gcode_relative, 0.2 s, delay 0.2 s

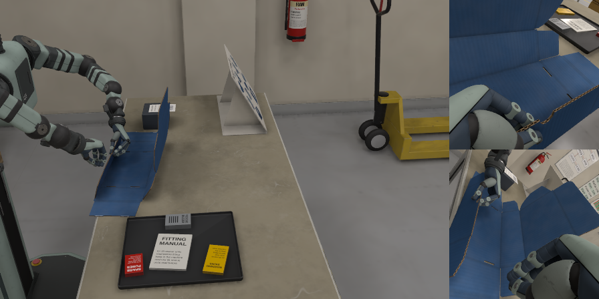R 373 -251 179, 10 13 -99, 61 78 16, 0, tips 12 36 103, 19 42 105, 4 41 105, -10 42 102. L 385 13 60, -50 -68 -54, -87 34 37, 0, tips 13 -33 104, 18 -43 106, 4 -43 104, -10 -41 101. Base. Camera 673 -1579 975, 7 86 -50, 100 -9 -1

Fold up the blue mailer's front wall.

T2 G91 G1 X-6.0 Y0.4 Z0.7 A-0.5 B-7.9 C0.2 S0.0
